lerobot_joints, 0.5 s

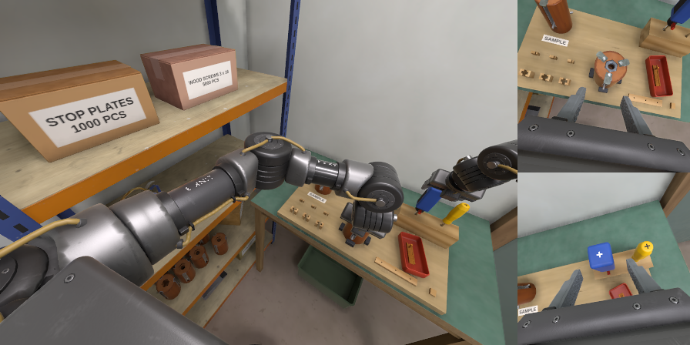R joints 94 28 -108 63 -55 -17 138, 775 -341 256, 56 -15 -82, -25 -97 1, 75. L joints 83 -11 -94 77 -75 -37 160, 573 -115 206, 53 -13 -84, -23 -97 0, 59. Torso joints 924. Base. Camera 126 34 739, 68 31 -67, 41 -91 0
{"right_j1.pos": 94.4, "right_j2.pos": 28.2, "right_j3.pos": -107.8, "right_j4.pos": 62.6, "right_j5.pos": -54.9, "right_j6.pos": -16.5, "right_j7.pos": 138.2, "right_grip.pos": 68, "left_j1.pos": 83.3, "left_j2.pos": -11.1, "left_j3.pos": -93.9, "left_j4.pos": 76.6, "left_j5.pos": -75.2, "left_j6.pos": -37.2, "left_j7.pos": 160.2, "left_grip.pos": 54, "t1.pos": 924.1, "forward.pos": 0.0, "left.pos": 0.0, "turn_left.pos": 0.0}

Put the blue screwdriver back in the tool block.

{"right_j1.pos": 100.7, "right_j2.pos": 32.6, "right_j3.pos": -105.4, "right_j4.pos": 76.3, "right_j5.pos": -64.2, "right_j6.pos": -18.9, "right_j7.pos": 146.4, "right_grip.pos": 68, "left_j1.pos": 83.2, "left_j2.pos": -11.2, "left_j3.pos": -94.0, "left_j4.pos": 76.4, "left_j5.pos": -75.0, "left_j6.pos": -37.2, "left_j7.pos": 160.0, "left_grip.pos": 54, "t1.pos": 925.4, "forward.pos": 0.0, "left.pos": 0.0, "turn_left.pos": 0.0}
